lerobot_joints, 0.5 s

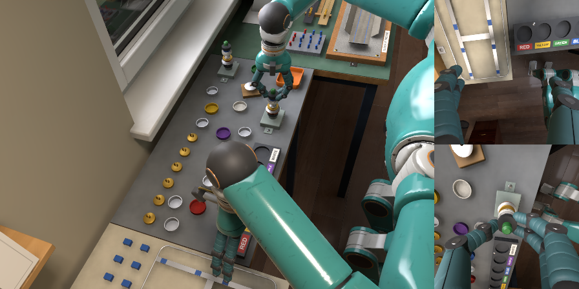R joints 128 42 -70 98 100 -96 -117, 472 10 111, 0 0 -100, -93 -37 0, 18, tips 0 -19 145, 12 17 146, -12 15 146. L joints -51 93 103 115 111 -104 115, 331 460 175, 0 0 -100, 0 -100 0, 126, tips 0 75 145, 12 -74 147, -12 -74 147. Torso joints 306. Base. Camera 154 717 834, 39 -51 -77, -86 -50 -11
{"right_j1.pos": 127.5, "right_j2.pos": 42.3, "right_j3.pos": -70.5, "right_j4.pos": 98.0, "right_j5.pos": 100.4, "right_j6.pos": -96.3, "right_j7.pos": -116.7, "right_grip.pos": 14, "right_thumb_x.pos": 0.0, "right_thumb_y.pos": -18.8, "right_thumb_z.pos": 145.0, "right_index_x.pos": 11.5, "right_index_y.pos": 17.1, "right_index_z.pos": 145.7, "right_middle_x.pos": -11.5, "right_middle_y.pos": 15.1, "right_middle_z.pos": 146.0, "left_j1.pos": -50.8, "left_j2.pos": 92.5, "left_j3.pos": 102.9, "left_j4.pos": 115.2, "left_j5.pos": 111.3, "left_j6.pos": -103.9, "left_j7.pos": 114.7, "left_grip.pos": 100, "left_thumb_x.pos": 0.0, "left_thumb_y.pos": 75.1, "left_thumb_z.pos": 145.4, "left_index_x.pos": 11.5, "left_index_y.pos": -74.1, "left_index_z.pos": 146.5, "left_middle_x.pos": -11.5, "left_middle_y.pos": -74.1, "left_middle_z.pos": 146.5, "t1.pos": 306.1, "forward.pos": 0.0, "left.pos": 0.0, "turn_left.pos": 0.0}

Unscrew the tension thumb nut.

{"right_j1.pos": 126.2, "right_j2.pos": 41.7, "right_j3.pos": -68.4, "right_j4.pos": 97.8, "right_j5.pos": 99.5, "right_j6.pos": -98.0, "right_j7.pos": -162.6, "right_grip.pos": 18, "right_thumb_x.pos": 0.0, "right_thumb_y.pos": -21.6, "right_thumb_z.pos": 145.4, "right_index_x.pos": 11.5, "right_index_y.pos": 21.0, "right_index_z.pos": 146.3, "right_middle_x.pos": -11.5, "right_middle_y.pos": 18.9, "right_middle_z.pos": 146.5, "left_j1.pos": -50.7, "left_j2.pos": 92.5, "left_j3.pos": 103.1, "left_j4.pos": 115.1, "left_j5.pos": 111.3, "left_j6.pos": -104.0, "left_j7.pos": 114.7, "left_grip.pos": 100, "left_thumb_x.pos": 0.0, "left_thumb_y.pos": 75.1, "left_thumb_z.pos": 145.4, "left_index_x.pos": 11.5, "left_index_y.pos": -74.1, "left_index_z.pos": 146.5, "left_middle_x.pos": -11.5, "left_middle_y.pos": -74.1, "left_middle_z.pos": 146.5, "t1.pos": 305.5, "forward.pos": 0.0, "left.pos": -0.1, "turn_left.pos": 0.0}
